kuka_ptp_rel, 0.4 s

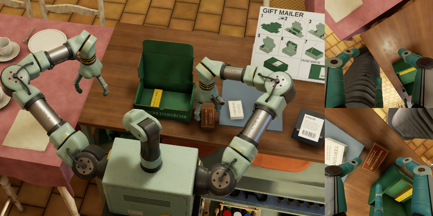R joints 115 30 -113 109 -98 88 130, 458 -124 83, 0 0 -100, -12 99 0, 89, tips 0 -53 147, 45 26 147, -45 26 147. L joints 137 54 -126 108 -97 104 12, 435 320 173, 0 -1 -100, 100 0 0, 99, tips 0 58 147, 50 -29 147, -50 -29 147. Torso joints 292. Base. Camera -684 -191 1555, 60 13 -79, 18 -98 -3

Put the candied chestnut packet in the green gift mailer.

R: PTP_REL {A1 -0.08, A2 0.14, A3 -0.01, A4 0.17, A5 -0.14, A6 -0.05, A7 0.08}
R: GRIP(89.5)
L: PTP_REL {A1 0.03, A2 0.00, A3 0.01, A4 0.05, A5 0.00, A6 0.01, A7 0.04}
